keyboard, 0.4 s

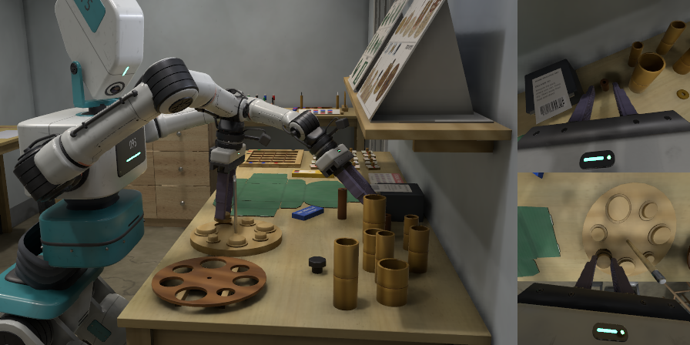R -95 406 1309, -12 99 3, -27 -1 -96, 34. L 278 390 1316, 64 71 -31, -43 0 -90, 44. Base. Camera 458, 0 23 97, 100 2 0

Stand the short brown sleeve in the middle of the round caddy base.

R> d1 f3 w1 x12
